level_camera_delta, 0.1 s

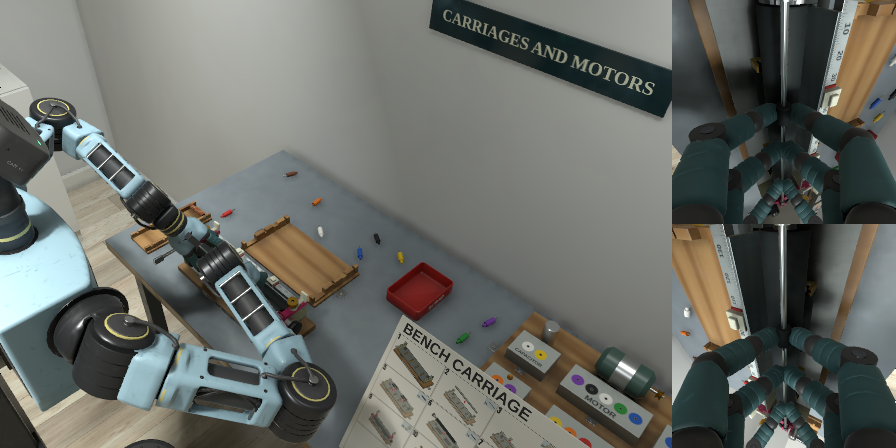R -167 938 843, 10 85 51, -63 45 -63, 6, tips 19 -11 130, 19 11 131, -19 5 130, -19 -5 130. L -250 938 927, 51 85 10, 63 -45 63, 6, tips 19 10 130, 19 -12 131, -19 -6 130, -19 4 130. Base. Camera 1039, 2 66 75, 100 -3 0

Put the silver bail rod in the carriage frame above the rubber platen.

R500505500500500500494t500514494i500476487m500480488r500520488 L499505499500500500494t500485492i500523488m500521487r500479487
